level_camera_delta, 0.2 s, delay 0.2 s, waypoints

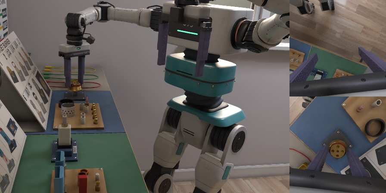R -271 406 1332, 0 100 0, -61 0 -79, 57. L 112 199 882, 0 100 0, 68 0 -73, 128. Base. Camera 1323, 2 32 95, 100 -8 0

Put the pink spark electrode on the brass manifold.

R500492500500500500499 L500500500 B499500500
